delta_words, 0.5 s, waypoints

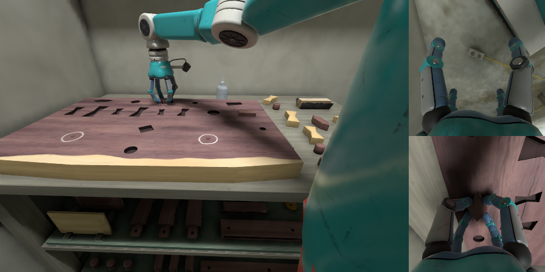R -142 185 587, 1 100 2, -78 2 -63, 31, tips 0 -21 124, 23 0 124, 0 24 123, -22 0 123. L -205 661 -406, 0 100 0, 62 0 79, 126, tips 0 73 123, 73 0 123, 0 -73 123, -73 0 123. Base. Head -52 30. Camera 1040, 0 50 86, 100 0 0

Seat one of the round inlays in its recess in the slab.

R right 11 up 20 near 1 open 18t500490500i507500500m500507500r491500500 L up 1 tipaway 0 B501500501 E503501
